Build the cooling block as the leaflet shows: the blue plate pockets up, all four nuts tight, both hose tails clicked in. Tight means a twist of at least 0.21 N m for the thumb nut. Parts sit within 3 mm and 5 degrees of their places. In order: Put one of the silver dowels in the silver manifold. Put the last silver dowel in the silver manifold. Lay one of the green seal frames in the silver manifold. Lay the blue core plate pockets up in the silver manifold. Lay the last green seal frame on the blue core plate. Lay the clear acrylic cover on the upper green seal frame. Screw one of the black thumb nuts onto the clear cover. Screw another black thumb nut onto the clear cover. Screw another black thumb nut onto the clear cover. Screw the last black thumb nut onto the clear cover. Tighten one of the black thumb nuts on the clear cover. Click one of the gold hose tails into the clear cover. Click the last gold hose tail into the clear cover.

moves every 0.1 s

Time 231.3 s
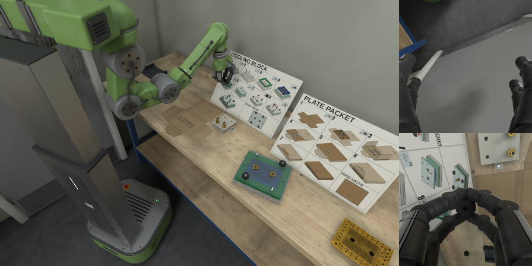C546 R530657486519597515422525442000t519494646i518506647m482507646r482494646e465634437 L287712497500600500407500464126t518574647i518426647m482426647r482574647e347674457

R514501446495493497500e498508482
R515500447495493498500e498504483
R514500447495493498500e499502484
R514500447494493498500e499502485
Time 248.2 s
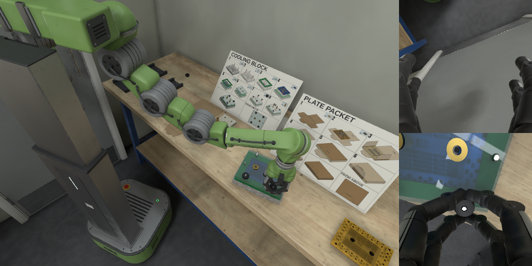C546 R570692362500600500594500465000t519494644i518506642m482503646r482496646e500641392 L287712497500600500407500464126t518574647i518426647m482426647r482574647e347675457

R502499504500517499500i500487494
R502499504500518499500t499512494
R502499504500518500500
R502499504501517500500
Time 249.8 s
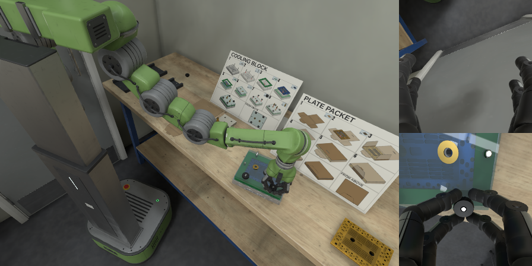C546 R570692362500600500594500466012t518486646i518514645m482512645r482488646e499642392 L287712497500600500407500464126t518574647i518426647m482426647r482574647e347675457

R500498503500441500500i500505501m500509501r500489501
R499499502500442500500t500499500i500501500m500502500r500493500
R499499500500442500500r500497501
R499499500500443500500t500502500m500498500r500503500
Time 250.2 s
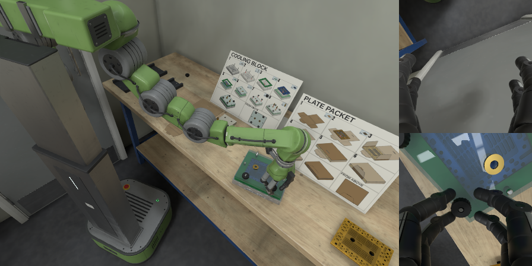C546 R570692364501600500586500552022t518481647i518519647m482520646r482477646e499641392 L287712497500600500407500464126t518574647i518426647m482426647r482574647e347675457

R499500500500443500500r500505500
R499499500500442500500
R499499500500443500500
R499499500500443500500
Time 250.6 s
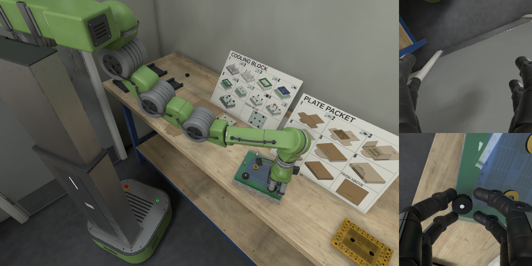C546 R570692363500600500516500599021t519481647i518518647m482518646r482482646e499639392 L287712497500600500407500464126t518574647i518426647m482426647r482574647e347675457

R499499500500442500500
R499499500500442500500
R499499500500443500500
R499499501500443500500
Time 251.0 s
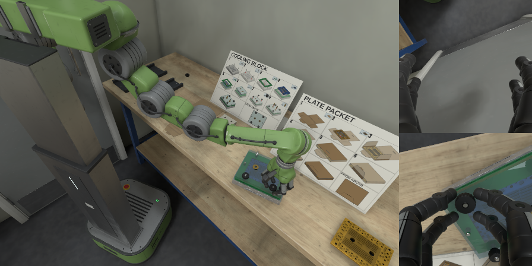C546 R570692363500600501434499575021t519482647i518518647m482518646r482482646e499637392 L287712497500600500407500464126t518574647i518426647m482426647r482574647e347675457

R499499501500443500500
R499499500500443499500
R499499500500443499500
R499499500500442500500i500499500
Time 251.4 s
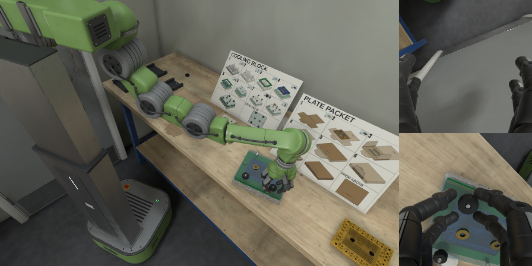C546 R570692363500600501400500497021t519482647i518519647m482518646r482482646e499635392 L287712497500600500407500464126t518574647i518426647m482426647r482574647e347675457

R499499500500443500500
R499499500500443500500
R499500500500443499500
R499499501500443499500
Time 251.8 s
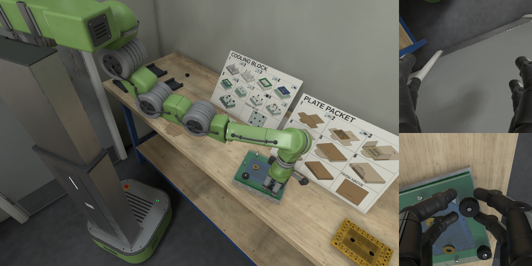C546 R570692363500600500438500422021t519482647i518518647m482518646r482482646e499632392 L287712497500600500407500464126t518574647i518426647m482426647r482574647e347675457

R499498500500442500500
R499499500500447500500
R499499500500467500500
R499499500500489500500
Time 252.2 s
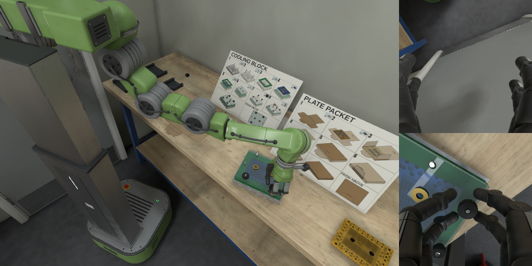C546 R570692363499600500505500400021t519482647i518518647m482518646r482482646e499629392 L287712497500600500407500464126t518574647i518426647m482426647r482574647e347675457

hold
hold
R497499499t500504500i500497500r500502500
R495498498t500506500i500495500r500505500
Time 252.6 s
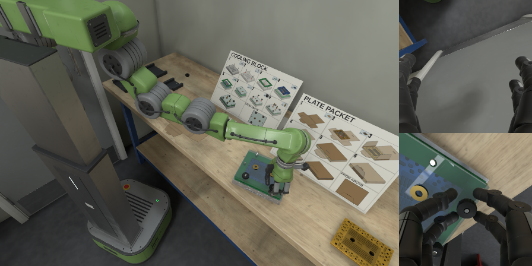C546 R570692363500600500507500400018t519484647i518517647m482518646r482483646e499629392 L287712497500600500407500464126t518574647i518426647m482426647r482574647e347675457

Ri500495500
R498499500500503500500t500506500i500495500r500505500
R499499500500522500500t500506500i500495500r500505500
R499499500500543500500t500506500i500495500r500505500
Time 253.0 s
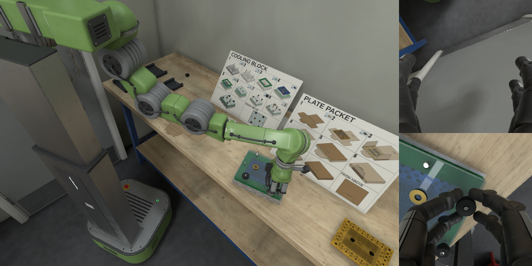C546 R569692363500600500483500401005t519491647i518511647m482518646r482488647e498630392 L287712497500600500407500464126t518574647i518426647m482426647r482574647e347675457

R499499500500552500500t500506500i500494500r500505500
R499499500500553500500i500494500r500505500
R498499500500553500500t500501499i500501500r500505500
R498499500500554500500t500506498i500494498m500495499r500505498
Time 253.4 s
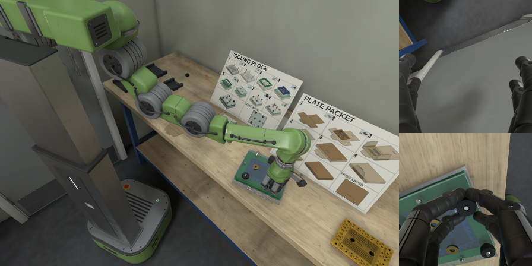C546 R570692363500600500417500444000t519493647i518508647m482518646r482493647e498633392 L287712497500600500407500464126t518574647i518426647m482426647r482574647e347675457

R498500500500554500500t500512494i500485492m500485495r500514493
R498500500500553500500t500518490i500476487m500477490r500522487
R498499501500553500500t499517491i500476487m500479490r500523487
R498498501500553500500t499516491
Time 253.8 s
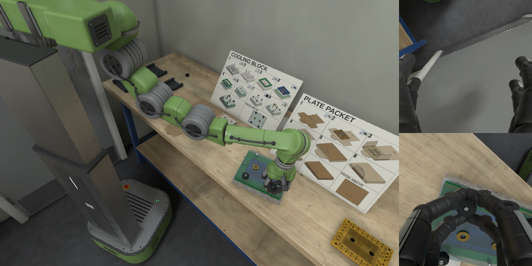C546 R570692362500600500403500522000t519497646i518504646m482507643r482498644e498636392 L287712497500600500407500464126t518574647i518426647m482426647r482574647e347675457

R498498501500553500500i500477487m500485493
R498498501500553500500r500517490
R498498501500553500500
R499498501500553500500
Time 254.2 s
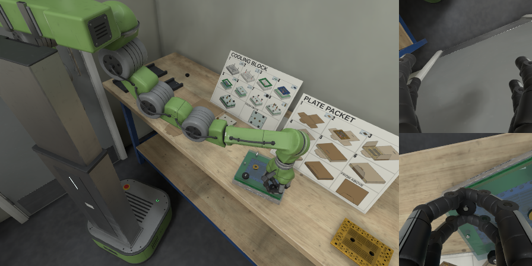C546 R569692362500600500449500586000t519497646i518504646m482506643r482500644e498638392 L287712497500600500407500464126t518574647i518426647m482426647r482574647e347675457

R499498501500553500500
R499498501500553500500
R499499501500553500500
R499498501500554499500
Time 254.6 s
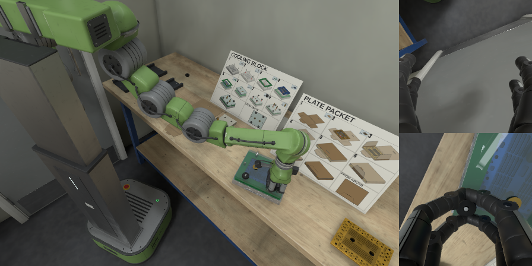C546 R569692362500600500528500596000t519497646i518504646m482506643r482500644e499640392 L287712497500600500407500464126t518574647i518426647m482426647r482574647e347675457

R499498501500553499500
R499499501501553500500
R499498501500554500500
R499498501500554500500
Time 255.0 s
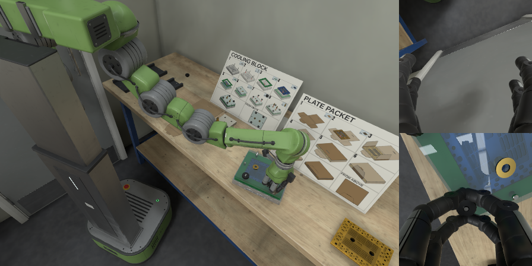C546 R569692362500600500589500545000t519497646i518504646m482506643r482500644e499641392 L287712497500600500407500464126t518574647i518426647m482426647r482574647e347675457

R500499501500553499500
R500499501500551499500
R500498501500538500500
R500498501500525500500
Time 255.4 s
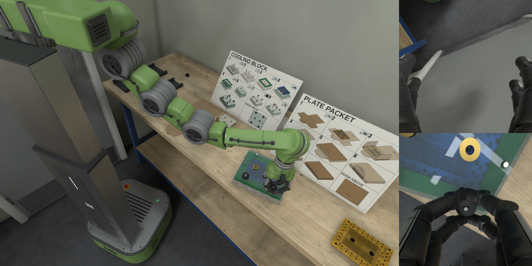C546 R569692362500600500598500482000t519496646i518504646m482506643r482500644e499642391 L287712497500600500407500464126t518574647i518426647m482426647r482574647e347675457

R500499501500519500500
R500499501500517500500
R499498501499517500500
R500498501499517500500
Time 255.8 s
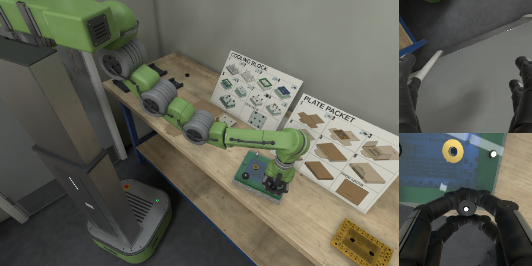C546 R569692363499600500590500455000t519497646i518504646m482506643r482500644e499642392 L287712497500600500407500464126t518574647i518426647m482426647r482574647e347675457

R500499500500517499500
R500498500500517499500
R500498500500518500500
R500499500500518500500
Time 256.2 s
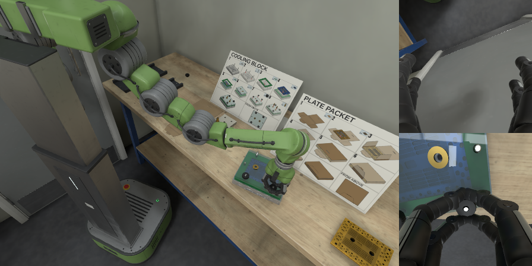C546 R569692363500600500574500433000t519496646i518504646m482506643r482500644e499642391 L287712497500600500407500464126t518574647i518426647m482426647r482574647e347675457

R500498500499517500500
R500498500499516500500
R500499500500510500500t499515492i500480489m500489495r500515491
Rt499517491i500477487m500487493r500517489
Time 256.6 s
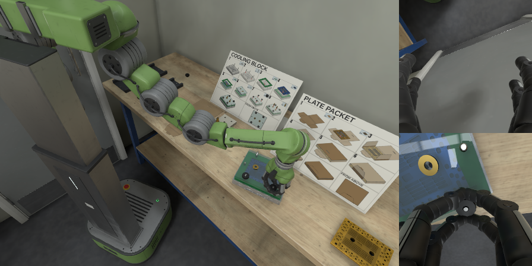C546 R569692363500600500560500420000t519496646i518504646m482506643r482500644e499642391 L287712497500600500407500464126t518574647i518426647m482426647r482574647e347675457

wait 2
R499498500t499514492i500481489m500489495r500514492
R499497500500496500500t499503496i500494495m500498499r500502497
R500497500500476500500t499490500i500509500m500508503r500488502
R500497500500454500500t499485501i500514501m500512504r500483503
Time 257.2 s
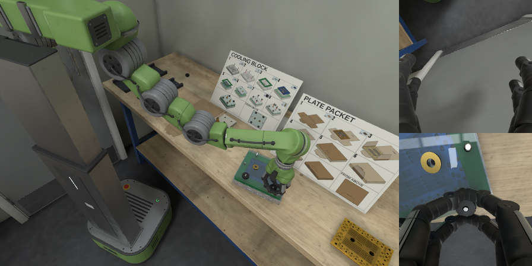C546 R569692362499600500572501431000t519496645i518505645m482506643r482497644e499642391 L287712497500600500407500464126t518574647i518426647m482426647r482574647e347675457

R499497501500444499500t499484502i500516502m500515505r500482503
R498499501500442499500t499488501i500514502r500485502
R498500501500443500500t500497500i500505501m500503501r500493501
R499500500500443500500t500501500i500499500r500499500
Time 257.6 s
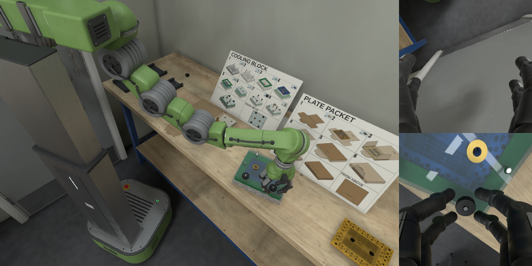C546 R569692363500600500600500509026t518479647i518521647m482520647r482479647e499642392 L287712497500600500407500464126t518574647i518426647m482426647r482574647e347675457

R500500500500443500500i500497500r500503500
R499500500499443500500t500502500
R498499500499443500500
R498499500500443500500
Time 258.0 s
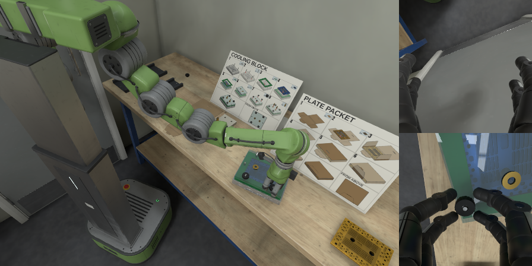C546 R569692362500600500556500583020t518482647i518518647m482519647r482481647e499641392 L287712497500600500407500464126t518574647i518426647m482426647r482574647e347675457

R499499500500443500500
R499499500500443500500
R499499500500443500500
R499499500500443500500
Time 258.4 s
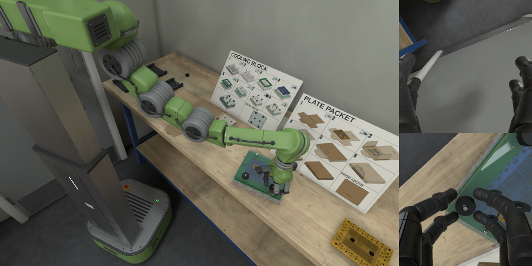C546 R569692362500600500473500596020t518482647i518518647m482519647r482482647e498639392 L287712497500600500407500464126t518574647i518426647m482426647r482574647e347675457

R499499501500443500500
R499499501500443500500
R499499500500443500500
R499499500500443500500
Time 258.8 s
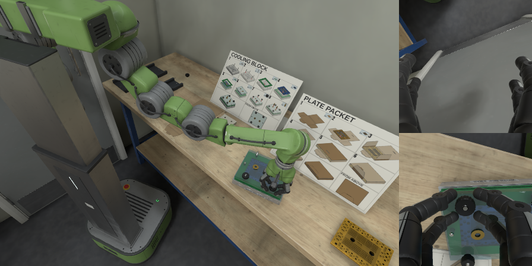C546 R569692363499600501409499541020t518482647i518518647m482519647r482482647e499637392 L287712497500600500407500464126t518574647i518426647m482426647r482574647e347675457

R499499500500443499500
R499499500500442499500
R499499500500443500500
R499499500500443500500
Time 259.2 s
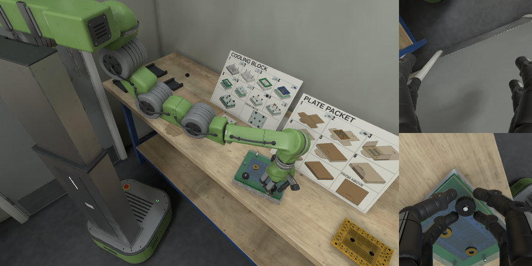C546 R569692362499600500410500456020t518482647i518518647m482519647r482482647e499634392 L287712497500600500407500464126t518574647i518426647m482426647r482574647e347675457

R499499501500443500500
R499499500500443499500e499491501
R499499500500443499500
R498499500500447500500
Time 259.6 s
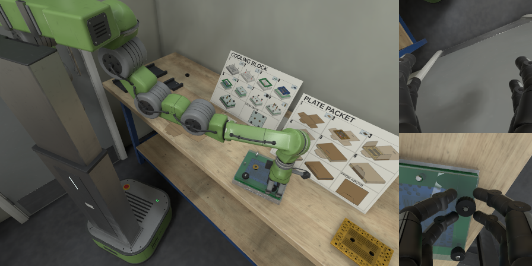C546 R569692362500600500476500403020t518482647i518518647m482519647r482482647e498631392 L287712497500600500407500464126t518574647i518426647m482426647r482574647e347674457

R499499501500467500500
R499499500500488500500
hold
R499499500
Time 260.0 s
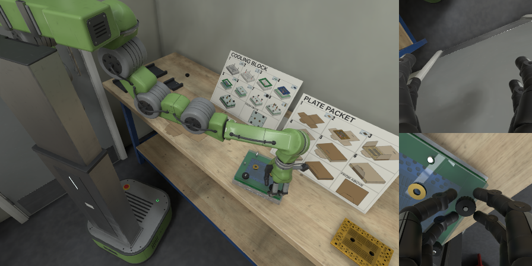C546 R569692362500600500506500400020t518482647i518518647m482519647r482482647e498629392 L287712497500600500407500464126t518574647i518426647m482426647r482574647e347674457

Rt500503500i500497500m500496500r500503500
Rt500505500i500494500m500494500r500505500
Rt500505500m500494500r500505500
Rt500505500i500494500m500493499r500505500
Rt500505500i500494500m500493499r500505500
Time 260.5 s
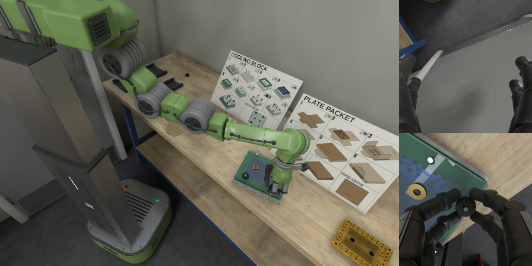C546 R569692363500600500505500400009t518487647i518512647m482513647r482487647e498629392 L287712497500600500407500464126t518574647i518426647m482426647r482574647e347674457

Rt500505500i500494500m500494500r500505500
Rt500505500i500494500m500495500r500506500
Rt500500499i500494499m500500499r500506500
R499499500500504500500t500502499i500496498m500497498r500502499
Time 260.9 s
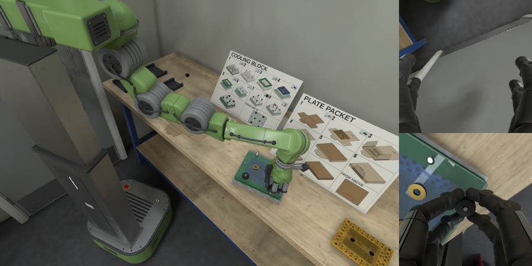C546 R569692362500600500505500400001t518491647i518508648m482509647r482491648e498629392 L287712497500600500407500464126t518574647i518426647m482426647r482574647e347674457

R499499500500523500500t500508497i500488494m500488495r500510495
R499499501500543500500t500514494i500480489m500479490r500518490
R499499501500551499500t500517491i500475485m500474486r500523486
R499498500500553499500t500516491i500476486r500522487
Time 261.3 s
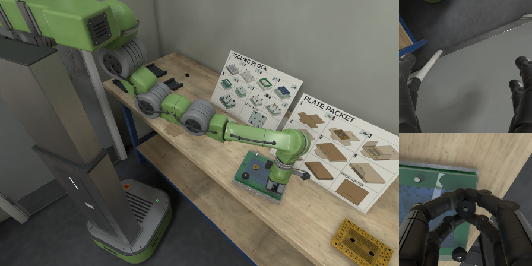C546 R569693362500600500453500412000t519496645i518503645m482503645r482497644e498632392 L287712497500600500407500464126t518574647i518426647m482426647r482574647e347674457

R499497500500554500500m500480489r500519489
R500497501500553500500t499512494i500480488
R500497501499553500500
R500497501500553500500i500479487m500480488
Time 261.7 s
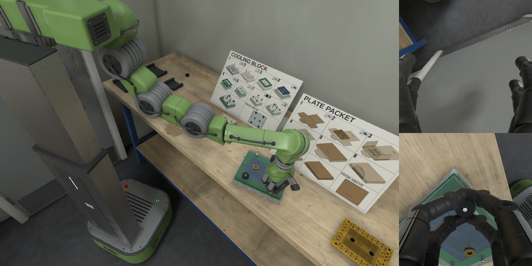C546 R569693362499600500404500473000t520497644i518503645m482502645r482497645e498634392 L287712497500600500407500464126t518574647i518426647m482426647r482574647e347674457

R500498500500553500500t499512494i500478487r500520489
R500498500500553500500
R500498500499554499500
R499498500500553500500t498512493i500477487m500479488
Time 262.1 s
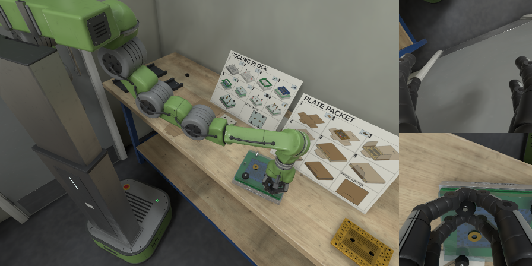C546 R569693363500600500415500552000t520498644i518504646m482503645r482497645e498637392 L287712497500600500407500464126t518574647i518426647m482426647r482574647e347674457

R499498500500553500500r500520488
R499498500500554500500
R499498500500553500500
R499498500500553500500t499513493
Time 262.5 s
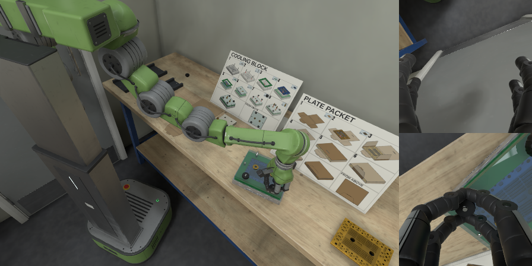C546 R569693363500600500479500598000t520497645i518504646m482502645r482497645e498639392 L287712497500600500407500464126t518574647i518426647m482426647r482574647e347674457

R499498500500553500500
R499498500500553500500
R499498500500553500500
R499498500500553500500
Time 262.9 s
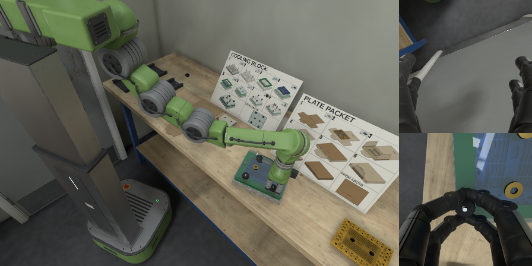C546 R569693363500600500557500582000t520497645i518504646m482502645r482496645e499640392 L287712497500600500407500464126t518574647i518426647m482426647r482574647e347674457

R498498500500553500500
R498498500500551500500
R498498501500538500500
R498498501500525500500
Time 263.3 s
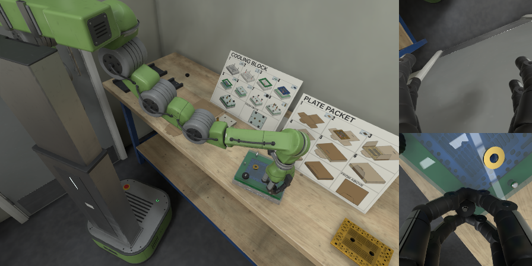C546 R569693362500600500597500525000t520498645i518504647m482502645r482497645e499641392 L287712497500600500407500464126t518574647i518426647m482426647r482574647e347674457

R499498501500519500500m500479487
R499498501500517500500
R499498501499517500500t499510495i500479488m500482490r500517491
R499498501499517499500t499509496i500481490m500484492r500515492
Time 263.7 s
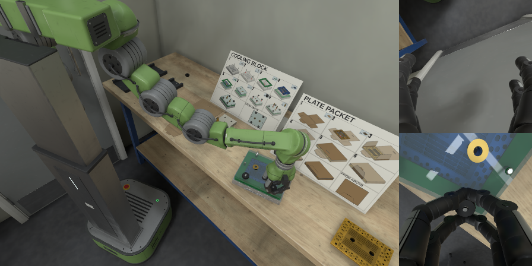C546 R569693362500600500600500497000t520498645i518504647m482502645r482496645e499641392 L287712497500600500407500464126t518574647i518426647m482426647r482574647e347674457

R499498501500517499500t499510495i500479488m500482490r500518490
R498499501500518500500i500482490m500484492r500516492
R498499501500518500500t498511494i500479488m500482490r500519490
R499499501500517500500t498512493i500477486m500479487r500521488
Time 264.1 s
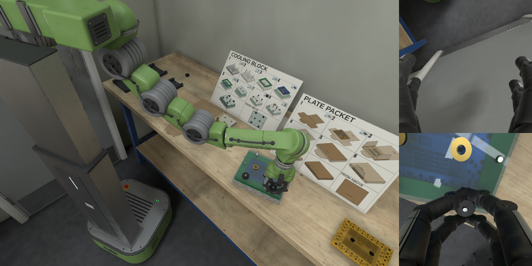C546 R569693362500600499595500470000t520498645i518504647m482502646r482497646e499642392 L287712497500600500407500464126t518574647i518426647m482426647r482574647e347674457

R499499501500517500500t498513492i500475485m500478486r500522487
R499499501500517500500t499509496i500482490m500485492r500515492
R499499501500518500500
R499499501500518500500t499510495i500481489m500483491r500516491
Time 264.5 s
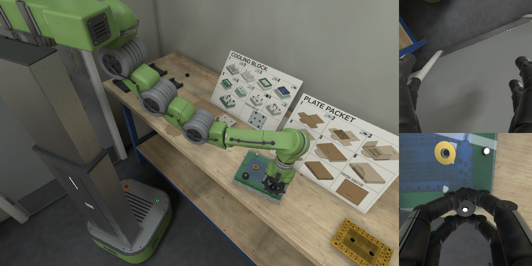C546 R569693362500600499584500446000t520498645i518504647m482502646r482497645e499642392 L287712497500600500407500464126t518574647i518426647m482426647r482574647e347674457

R499499501500517500500i500481490
R499499501500517500500t498511494i500479488m500481489r500518490
R499499501500517499500t498513493i500477486m500479487r500521488
R499499501500516499500i500475485m500478486r500522487
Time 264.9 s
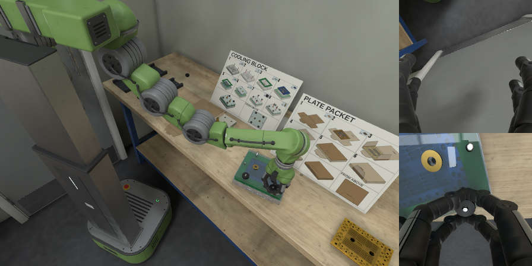C546 R569693362500600499567499426000t520498645i518504647m482502646r482496645e499642392 L287712497500600500407500464126t518574647i518426647m482426647r482574647e347674457

R499499501501510500500
Rm500478487
hold
hold
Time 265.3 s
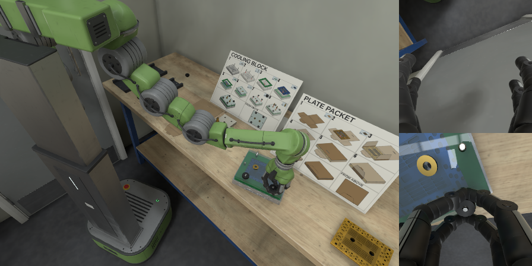C546 R569693362500600500560500420000t520498645i518504647m482502645r482497645e499642391 L287712497500600500407500464126t518574647i518426647m482426647r482574647e347674457

R499498501t499511494i500478488m500481489r500519490
R499497501500496500500t499500498i500492494m500494495r500506496
R499497501500476500500t499488501i500508499m500510500r500491500
R499497501500454500500t499484502i500514500m500516501r500485501
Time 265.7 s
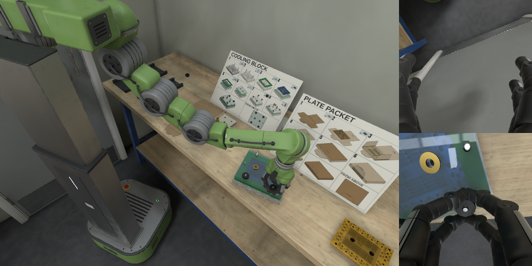C546 R569693362500600500571500430000t520497644i518505645m482503644r482496645e499642391 L287712497500600500407500464126t518574647i518426647m482426647r482574647e347674457

R499496501500444499500t499483503i500516501m500518502r500484502
R499497501500442499500t499489502i500513501m500517503r500486502
R499500500499442500500t500497500i500505500m500507501r500495501
R500500499499443500500t500501500i500500501m500500501r500499500
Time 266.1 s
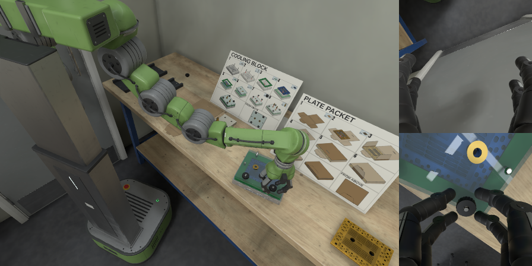C546 R569692363501600500600500509025t518480647i518521647m482521647r482480647e499641392 L286712497500600500407500464126t518574647i518426647m482426647r482574647e347674457

R499500500500443500500i500498500m500497500r500502500
R499499500500443500500i500498500
R499499500500442500500
R499499500500442500500
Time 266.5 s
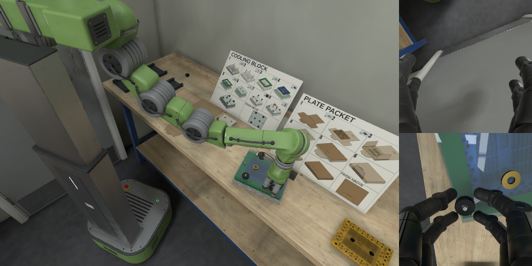C546 R569692363501600500557500582021t519482647i518519647m482518647r482481647e498640392 L287712497500600500407500464126t518574647i518426647m482426647r482574647e347674457

R499499500500443500500
R499499500500443500500
R499499500500443500500
R499499500500442500500
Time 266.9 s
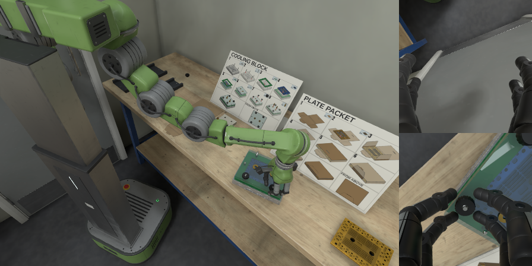C546 R569692363500600501473499596021t519482647i518519647m482518647r482482647e499638391 L287712497500600500407500464126t518574647i518426647m482426647r482574647e347674457

R499499500499443500500
R499499501500443500500
R499499501500442500500
R499499500500442499500
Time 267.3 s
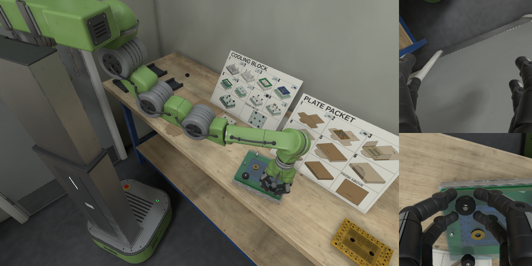C546 R569692363499600500409499541021t519482647i518519647m482518647r482482647e499636392 L287712497500600500407500464126t518574647i518426647m482426647r482574647e347674457

R498499500500443499500
R498499500500443500500
R499499500500442500500
R500499500500442500500
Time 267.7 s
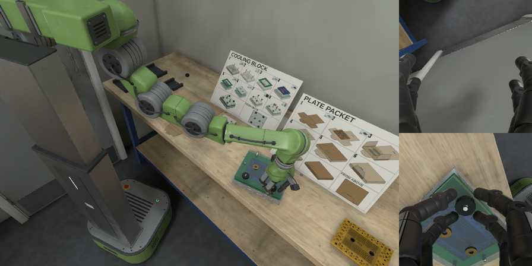C546 R569692363500600500410500456021t519482647i518519647m482518647r482482647e498634392 L287712497500600500407500464126t518574647i518426647m482426647r482574647e347674457

R499499500500443500500
R499499501500443500500
R499499500500443499500
R499499500500447500500
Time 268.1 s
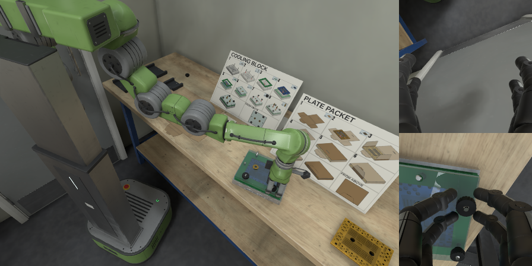C546 R569692363500600500476500403021t519482647i518519647m482518647r482482647e498631392 L287712497500600500407500464126t518574647i518426647m482426647r482574647e347674457

R499499500500467500500
R499499501500488500500
hold
hold
